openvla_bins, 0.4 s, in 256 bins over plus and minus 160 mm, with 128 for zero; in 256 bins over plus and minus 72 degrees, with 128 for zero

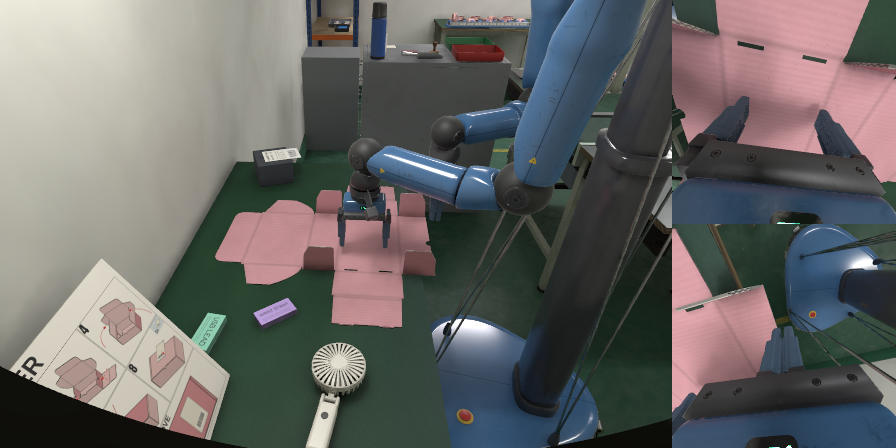R 257 -25 1091, 1 83 56, 99 8 -14, 4. L 67 40 1024, 1 83 56, -100 -3 8, 93. Base. Camera 648, -1 -83 -56

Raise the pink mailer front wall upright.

130 130 128 128 125 126 19 128 128 128 128 128 128 252 128 128 128
